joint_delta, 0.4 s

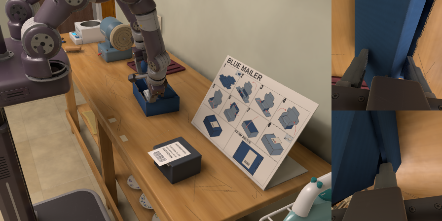R joints 6 40 35 90 65 28 -59, 437 -133 82, 7 42 -90, -14 -89 -43, 0. L joints -25 52 3 97 -7 20 -67, 488 0 134, 16 -2 -99, -98 15 -16, 65. Torso joints 788. Base. Camera -54 -1175 724, 40 76 -52, 88 -47 0

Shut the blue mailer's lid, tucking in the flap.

R496510503492504493499500 L500531507482517502485498 T499 B500500500
